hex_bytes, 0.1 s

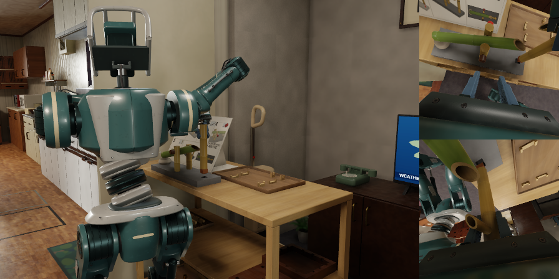R -31 217 1533, 25 73 -64, 93 0 36, 30. L -218 235 1574, 44 85 29, 60 -4 -80, 40. Base. Camera 433, 0 15 99, 100 1 0

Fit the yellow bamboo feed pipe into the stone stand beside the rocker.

80D7F78137ED8017EBFFF800800800800800800A1E800800800
